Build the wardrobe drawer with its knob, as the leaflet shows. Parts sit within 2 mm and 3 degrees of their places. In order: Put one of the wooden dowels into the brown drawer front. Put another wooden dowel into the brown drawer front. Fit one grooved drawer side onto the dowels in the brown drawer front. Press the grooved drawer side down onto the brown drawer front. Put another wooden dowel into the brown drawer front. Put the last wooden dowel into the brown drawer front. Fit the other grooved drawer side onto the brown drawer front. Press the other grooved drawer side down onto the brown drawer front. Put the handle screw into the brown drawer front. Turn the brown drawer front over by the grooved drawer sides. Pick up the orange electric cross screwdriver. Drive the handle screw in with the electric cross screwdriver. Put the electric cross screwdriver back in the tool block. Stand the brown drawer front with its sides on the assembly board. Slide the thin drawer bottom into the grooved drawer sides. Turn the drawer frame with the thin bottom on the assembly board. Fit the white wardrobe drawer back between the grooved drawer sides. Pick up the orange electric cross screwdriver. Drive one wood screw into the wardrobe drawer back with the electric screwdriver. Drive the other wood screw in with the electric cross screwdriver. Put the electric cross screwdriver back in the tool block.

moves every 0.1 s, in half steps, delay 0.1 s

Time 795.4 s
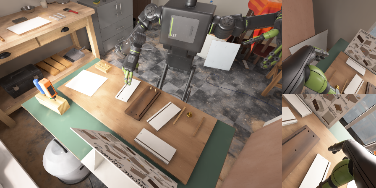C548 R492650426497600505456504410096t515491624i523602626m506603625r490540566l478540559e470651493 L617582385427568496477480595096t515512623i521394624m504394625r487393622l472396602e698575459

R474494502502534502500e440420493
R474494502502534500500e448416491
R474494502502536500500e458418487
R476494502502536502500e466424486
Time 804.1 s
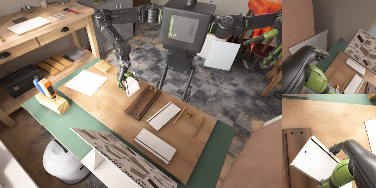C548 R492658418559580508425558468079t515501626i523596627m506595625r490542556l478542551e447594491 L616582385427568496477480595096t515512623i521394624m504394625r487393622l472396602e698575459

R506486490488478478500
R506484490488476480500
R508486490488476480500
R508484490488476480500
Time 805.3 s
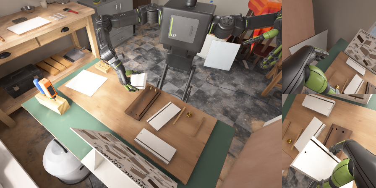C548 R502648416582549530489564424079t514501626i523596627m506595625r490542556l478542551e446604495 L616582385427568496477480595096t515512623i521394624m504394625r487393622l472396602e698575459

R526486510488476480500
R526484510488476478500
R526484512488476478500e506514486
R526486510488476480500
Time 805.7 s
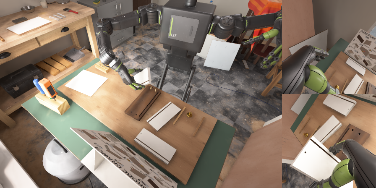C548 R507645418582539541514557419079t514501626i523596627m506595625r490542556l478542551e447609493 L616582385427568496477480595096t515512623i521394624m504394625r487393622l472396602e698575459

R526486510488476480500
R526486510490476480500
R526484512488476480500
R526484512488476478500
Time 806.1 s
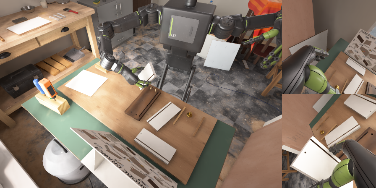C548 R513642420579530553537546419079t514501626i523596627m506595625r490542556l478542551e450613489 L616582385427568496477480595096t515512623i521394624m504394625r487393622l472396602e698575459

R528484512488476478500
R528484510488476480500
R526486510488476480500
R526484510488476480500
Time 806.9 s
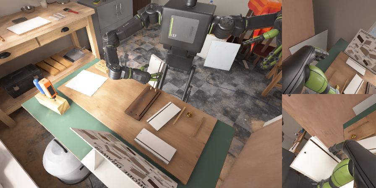C548 R524635425563519575575513435079t514501626i523596627m506595625r490542556l478542551e458622478 L616582385427568496477480595096t515512623i521394624m504394625r487393622l472396602e698575459

R518504508492484486500e520510476
R510518508496490492500
R504528506
R500528504498498500500
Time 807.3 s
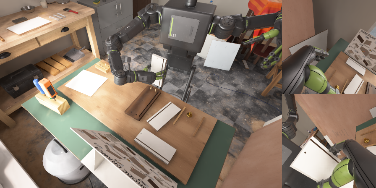C548 R528637427555517582583500445079t514501626i523596627m506595625r490542556l478542551e463626473 L616582385427568496477480595096t515512623i521394624m504394625r487393622l472396602e698575459

R500518504
R500508502
R500502502t503540496i499484502r499501499
hold
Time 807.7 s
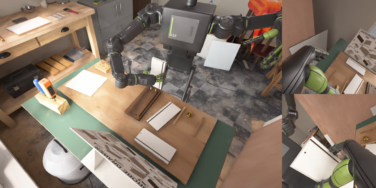C548 R528641427554518582584500445079t514501626i523596627m506595625r490542556l478542551e464627473 L616582385427568496477480595096t515512623i521394624m504394625r487393622l472396602e698575459

hold
R498500504
R496504502500500498500
R494508502
R494512502502498498500
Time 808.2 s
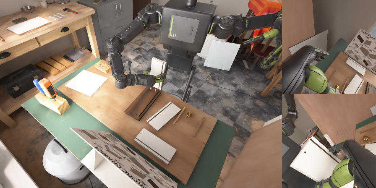C548 R527641427554517582583500445079t515501626i523596627m506595625r490543556l478542551e464628473 L616582385427568496477480595096t515512623i521394624m504394625r487393622l472396602e698575459

R494514502
R496512502502498498500
R496508502
R496504504
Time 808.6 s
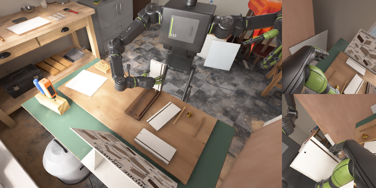C548 R526645427554515583584499446079t515501626i523596627m506595625r490543556l478542551e465629472 L616582385427568496477480595096t515512623i521394624m504394625r487393622l472396602e698575459

hold
hold
R500498502
hold
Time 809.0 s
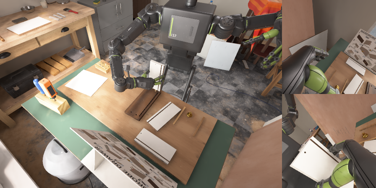C548 R526645427553515583584499446079t515501626i523596627m506595625r490543556l478542551e466630472 L616582385427568496477480595096t515512623i521394624m504394625r487393622l472396602e698575459

hold
hold
hold
R500498502500498498500
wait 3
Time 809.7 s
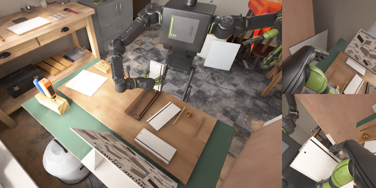C548 R526645427553514584585499447079t515501626i523596627m506595625r490543556l478542551e466630471 L616582385427568496477480595096t515512623i521394624m504394625r487393622l472396602e698575459

hold
R498498502
R498500502
R498502502
R498504504
R500506504
R500506504
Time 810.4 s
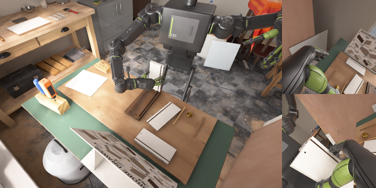C548 R526647427553515584585499447079t515501626i523596627m506595625r490543556l478542551e467631471 L616582385427568496477480595096t515512623i521394624m504394625r487393622l472396602e698575459

R500506502
R498508502
R498512504
R498510504
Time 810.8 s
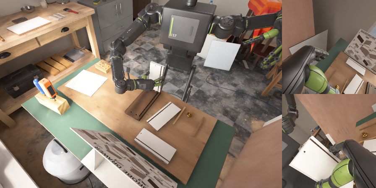C548 R526648427553514584585498447079t517501626i524596627m506595625r490543556l478542551e467631471 L617582385427568496477480595096t515512623i521394624m504394625r487393622l472396602e698575459

R498510504
R498508504500500502500t498540496i497483502m500475497
R498508504
hold
hold
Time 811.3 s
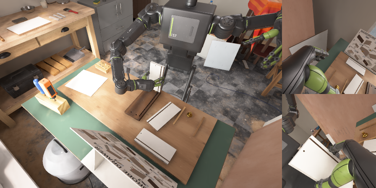C548 R526649427553515584585497447079t518501626i524596627m508595625r490543556l478542551e468632471 L616582385427568496477480595096t515512623i521394624m504394625r487393622l472396602e698575459

Rt496540496 Lt505497501i500497499m500499500
Lt534476501i501487494m500492499r500497499
Lt557446489i503478488m500478495r499488496l498496497
Lt553420469i505469477m500465486r497476488l494493495
Lt515412454i504475479m500468484r496473484l491487489
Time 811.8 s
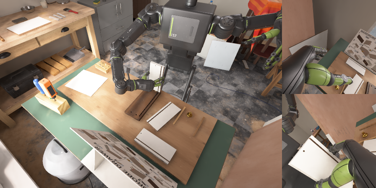C548 R526648427553515584585498447079t518501626i524596627m508595625r490543556l478542551e468632471 L616582385427568496477480595084t563478620i523379617m504378623r487385619l471395602e698575459

Lt485434462m500480487r497481487l490484486
Rt495540496i498484502 Li501494493m501490491r498490492l494489489
Lt488491496i501503502m501497496
Lt497504506i499543518m500521513r500508506l499499499
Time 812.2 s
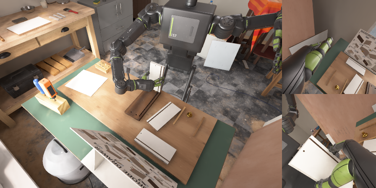C548 R526648427553515584585498447079t518501626i524596627m508595625r490543556l478542551e468632471 L616582385427568496477480595028t561399576i526361603m504350606r483361604l462381591e698575459

Lt498516515i496584500m500579516r503554518l502522512
Lt489525521i494588459m501605478r506595492l510564508
Lt478529519i496550443m501580442r506587452l516579475
Rt494540496i498484502 Lt479518510r504546443l512554453
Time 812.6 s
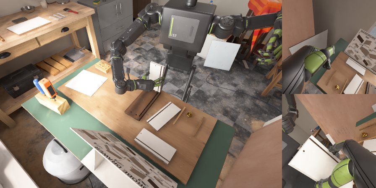C548 R526649427553515584585498447079t518501626i524596627m508595625r490543556l478542551e468632471 L616582385427568496477480595000t552418595i521456588m505447606r488439612l468428605e698575459

Lt488512505l507517458
Lt495504501i500500497m500500494l503500481
Lt499504502m500500498r500499494l501499494
Rt496520500i499492501m499487500 Lt499502500
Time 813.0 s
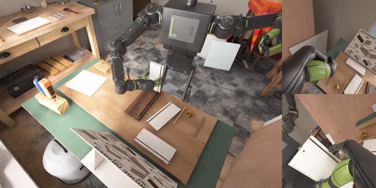C548 R526648427553514584585498447079t518501626i525596627m508595625r490543556l478542551e468632471 L616582385427568496477480595000t535433602i521458564m505460565r491463563l478463556e698575459

Rt501500500i499500500m500499500
Rt500498500i500502499m500502500
Rt499496500i500503500m500504500 Lr500500499
Rt498493499i500504499m499510500r500499502l500499502
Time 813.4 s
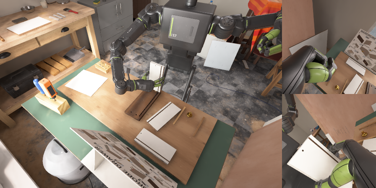C548 R526649427553515584585498447084t519499626i525598626m509597625r490543556l478542551e468632471 L616582385427568496477480595000t535435602i520458564m505460564r490462559l478462555e698575459

Rt497492498i499505499m498510500r501497503l500499504
Rt498493498i499505499m498506500r500498506l500499503
R500498502r500499504l501499505
Rt499497499
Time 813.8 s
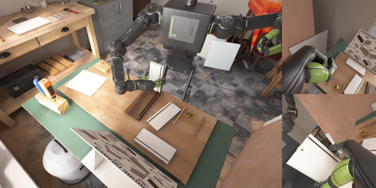C548 R526650427553515584585499447096t516490624i524604625m507607625r490540560l478540555e468632471 L616582385427568496477480595000t535435602i520458564m505460564r490462559l478462555e698575459

Ri500502499r500500502l501499504
Rr500500502
Ri500503499r500500502
R498498500r500500502
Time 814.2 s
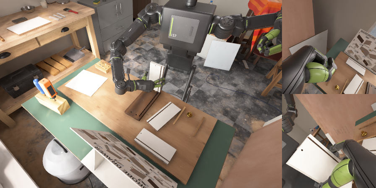C548 R526650427553515584585499447096t515488623i524602626m507607625r490540563l479539559e468632471 L616582385427568496477480595000t535435602i520458564m505460564r490462559l478462555e698575459

R494496496r500500502
R490496490r500500502
R486494484
R486494484
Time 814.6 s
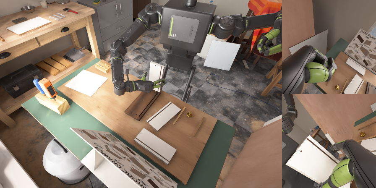C548 R525649425553515584585499447096t515488623i524605624m507607625r490540566l479539559e468631470 L616582385427568496477480595000t535435602i520458564m505460564r490462559l478462555e698575459

R490496488
R494498494
hold
hold
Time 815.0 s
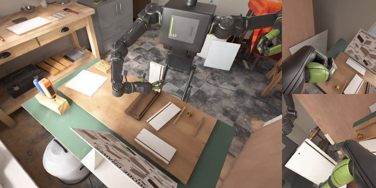C548 R523649422553515584585499447096t515488623i524606624m507607625r490540566l479539559e471630467 L616582385427568496477480595000t535435602i520458564m505460564r490462559l478462555e698575459

hold
Rt505503501i500503499
R498498502t533524501i501512494m500508499r500499505l500500501
Rt557554489i502527484m499519495r498509535l500499513
Rt553580469i502532477m498533487r494552554l493521540
Rt515588454i502525480m498536480r492596530l481564537
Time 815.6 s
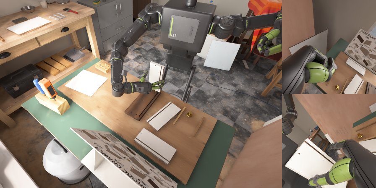C548 R523649422553515584585499447091t549510624i525617619m506615624r490538577l479538563e471630467 L616582385427568496477480595000t535435602i520458564m505460564r490462559l478462555e698575459

Rt485566462i501511489m499521487r493589500l480580511
Ri500505495m499510491r499550482l484560487
Rt489509496i500496503m500501498r501513491l495521489
Rt497496506i498457518m500478514r502493505l498503497
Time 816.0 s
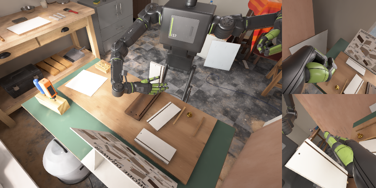C548 R523649422553515584585499447028t561601576i526639602m504649606r482637605l458617590e471630467 L616582385427568496477480595000t535435602i520458564m505460564r490462559l478462555e698575459

Rt497484516i496414502m500420515r504446517l503481512
Rt487474521i495412461m501395475r506406490l514438508
Rt479471519i496449444m501421446r506415450l520422475
Rt481480510m501469449r503455443l515443456
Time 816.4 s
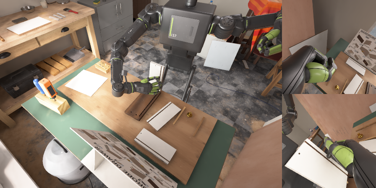C548 R523649422553515584585499447000t555587592i522554604m504570619r487581620l463593603e471630467 L616582385427568496477480595000t535435602i520458564m505460564r490462559l478462555e698575459

Rt487489505m500496478l508482458
Rt496497500i500501497m500500493l503500481
Rt498498500m500501495r500501494
Ri500500499m500501496
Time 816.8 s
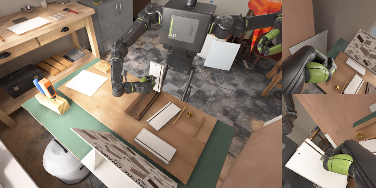C548 R523649422553515584585499447000t535567602i521542564m505539568r490536563l478537557e471630467 L616582385427568496477480595000t535435602i520458564m505460564r490462559l478462555e698575459

L496500502500504500500
L490506502498508498500
L484512500498514496500
L478518500498520494500e500522466
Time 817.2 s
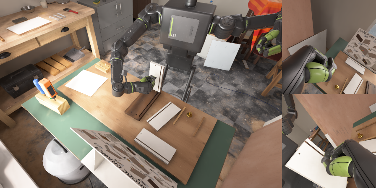C548 R523649422553515584585499447000t535565602i521542564m505540564r490537559l478537555e471630467 L616583385427568498480481596000t535435602i520458564m505460564r490462559l478462555e698576458

L470524500496528494500e497532452
L464528500494534492500e493536444
L458532501494538490500e489538438
L448536505492542490500e483544430
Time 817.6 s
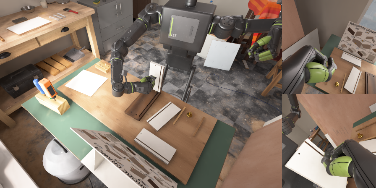C548 R523649422553515584585499447000t535565602i521542563m505540564r490537559l478537555e471630467 L609590385433573513502484599000t535435602i520458564m505460564r490462559l478462555e697584445

L440540509488548492500e477546428
L434540511486554492500
L428540515484558492500
L422542521480560492500e451548419
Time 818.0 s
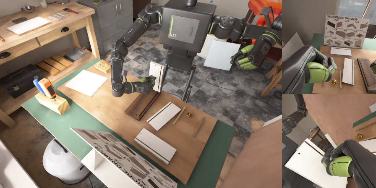C548 R523649422553515584585499447000t535565602i521542563m505540564r490537559l478537555e471630467 L597598386444578528534490594000t535435602i520458564m505460564r490462559l478462555e692592432

L418542529478562494500e441544423
L416538535476564496500e433546425
R500498504e498494498 L413536541474566496500e423542427
L415532545472566498500e417536433
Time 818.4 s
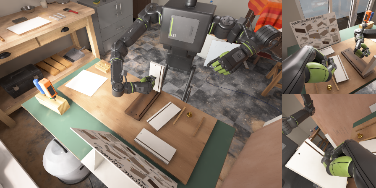C548 R523649422553515584585499447000t535565602i521542563m505540564r490537559l478537555e470630467 L580608392465586538574501568000t535435602i520458564m505460564r490462559l478462555e679603414

L415528551472566502500e413532441
L419526555472566504500
L425522557472562504500
L429518557472558506500
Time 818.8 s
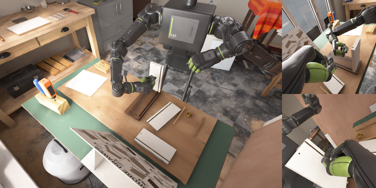C548 R523649422553515584585499447000t535565602i521542563m505540564r490537559l478537555e470629467 L562616402483593532597510521000t535435602i520458564m505460564r490462559l478462555e660610401

L435516557474556508500
L443514555476552508500
L451510553478546506500
L461508548482538506500
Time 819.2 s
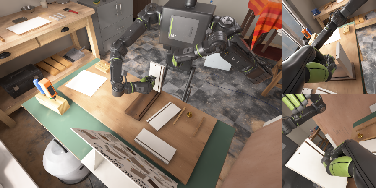C548 R523649422553515584585498447000t535565602i521542563m505540564r490537559l478537555e470630467 L548620414490598519596515476000t535435602i520458564m505460564r490462559l478462555e641614394

L468506540486532506500
L476504532488526506500
L484502524492518504500
L492500516496510504500
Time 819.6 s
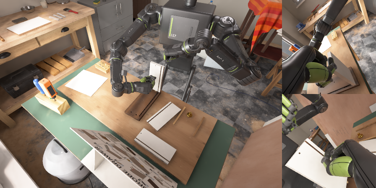C548 R523649422553515584585498447000t535565602i521542563m505540564r490537559l478537555e470630467 L540622422489599509586514450000t535435602i520458564m505460564r490462559l478462555e629615392

L498498508498504502500
hold
hold
hold
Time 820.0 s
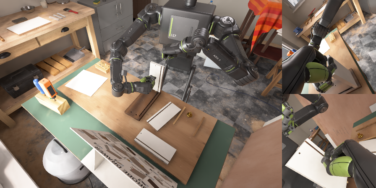C548 R523649422553515584585498447000t535565602i521542563m505540564r490537559l478537555e470630467 L539622424488599508583514446000t535435602i520458564m505460564r490462559l478462555e627615392

hold
hold
L502498504
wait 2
R498494500494500502500 L502498502
R494488498490502506500
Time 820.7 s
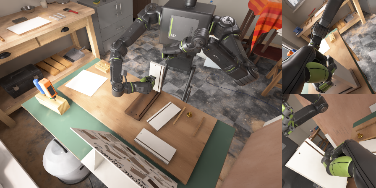C548 R523649422553515584585498447000t535565602i521542563m505540564r490537559l478537555e470630467 L539622424488599508583514446000t535435602i520458564m505460564r490462559l478462555e627615392

R490480496482502510500 L502500504
R484474494476502514500 L500502504
R482470492472502516500 L500504504500502500500
R482468492470504516500 L500506504
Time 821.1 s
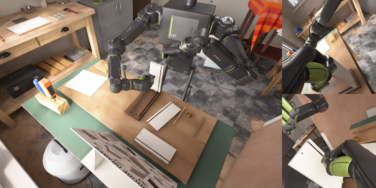C548 R520645420552532579584497446000t535565602i521542563m505540564r490537559l478537555e465624468 L539623424488599508583514446000t535435602i520458564m505460564r490462559l478462555e627616393

R484468492470504516500 L498506502
R482468494470502518500 L498504502
R482470494470502518500 L500504504
R484470494468504516500e478466514 L500504504
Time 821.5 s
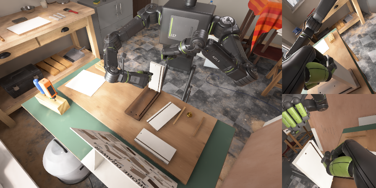C548 R516640418549553570583495445000t535565602i521542563m505540564r490537559l478537555e461619470 L539624425489599508583514445000t535435602i520458564m505460564r490462559l478462555e627616393

R486468496470504516500 L500504502
R486470502470502516500 L500504502
R492472514470502516500 L500506504
R500470526470504516500 L500506504
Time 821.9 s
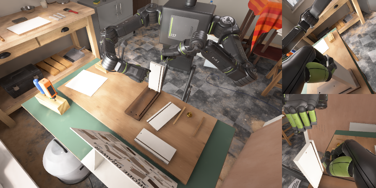C548 R512635416543573553583492444000t535565602i521542563m505540564r490537559l478537555e456612475 L538625425489599508583514445000t535435602i520458564m505460564r490462559l478462555e627617393

R506470538470504516500 L500504504
R507470544470502516500 L500504504
R509472546470502516500 L500504502
R509472546470504516500 L500506502
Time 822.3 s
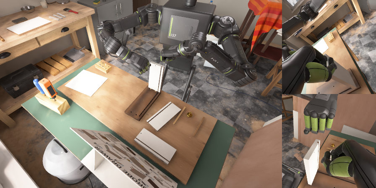C548 R512629424533589531583489445000t535565602i521542563m505540564r490537559l478537555e448607490 L538627425488599508583514445000t535435602i520458564m505460564r490462559l478462555e627618393

R509472548470504516500e479474560 L500506502
R509472546472502516500 L500504502
R511474546472502516500 L500504502
R511476544472502516500 L500506502
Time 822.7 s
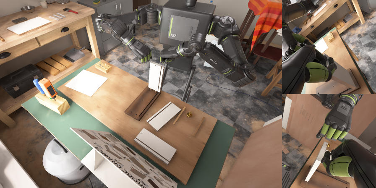C548 R513625432523597511583487445000t535565602i521542563m505540564r490537559l478537555e445603500 L538628425488599508583514445000t535435602i520458564m505460564r490462559l478462555e627619393

R512488536476502512500 L502506502
R514504526482502508500 L502504502
R514522512490500506500 L500504502
R512532500 L500504502
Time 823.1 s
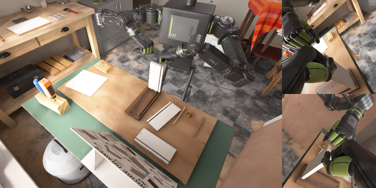C548 R516624439513599491583484446000t535565602i521542563m505540564r490537559l478537555e443601511 L537630426489599508583514445000t535435602i520458564m505460564r490462559l478462555e627620394

R512530494500500500500 L500504500
R510520496 L502502500
R506508500
hold
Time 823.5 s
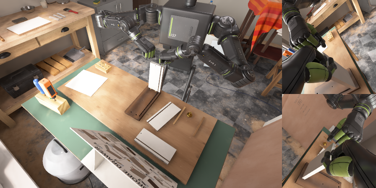C548 R517629438512599491583485446000t535565602i521542563m505540564r490537559l478537555e444603510 L537631426489599508583514445000t535435602i520458564m505460564r490462559l478462555e627620394

hold
L502498502
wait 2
R504498500
hold
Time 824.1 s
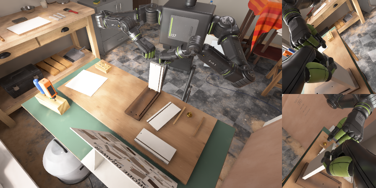C548 R517630438512599491583485446000t535565602i521542563m505540564r490537559l478537555e444603510 L537631426489599508583514445000t535435602i520458564m505460564r490462559l478462555e627620394

R504498500
hold
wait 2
R504502502 L502502502
R504508502500500502500 L500508502
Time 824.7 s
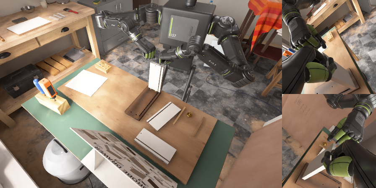C548 R518630438512599491583485446000t535565602i521542563m505540564r490537559l478537555e444603509 L537631426489599508583514445000t535435602i520458564m505460564r490462559l478462555e627620394

R506516502 L500514500
R508520502502500502500 L500518500
R508520504502500502500 L500518502
R504520502 L502518502
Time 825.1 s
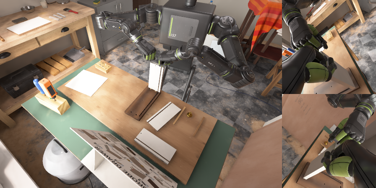C548 R518633438511599492583486446000t535565602i521542563m505540564r490537559l478537555e444605509 L536634426488599508583514445000t535435602i520458564m505460564r490462559l478462555e627622395

R502518502 L502516500
R502518502500500502500 L502518500
R502522502 L502522500m500499500
R500526502 L502526500
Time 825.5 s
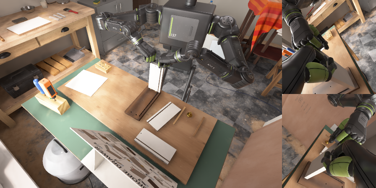C548 R519636438511599491583486446000t535565602i521542563m505540564r490537559l478537555e444606510 L536637426487599508582515445000t535435602i520458564m505460564r490462559l478462555e628624395

R500530502 L502528498
R500532502 L504530498
R500534502m500501501 L504532498
R498532502
